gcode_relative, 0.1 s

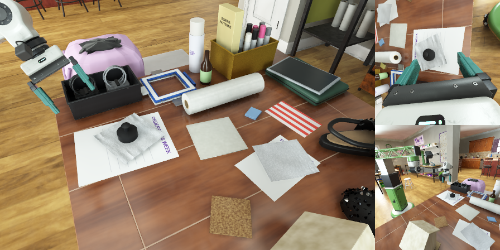R 725 2 172, 1 -56 -83, -88 39 -27, 94. Camera 410 -507 560, 64 35 -68, 48 -88 0

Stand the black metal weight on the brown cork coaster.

G91 G1 X4.0 Y-3.7 Z-5.0 A-1.2 B1.2 C3.6 S94.0
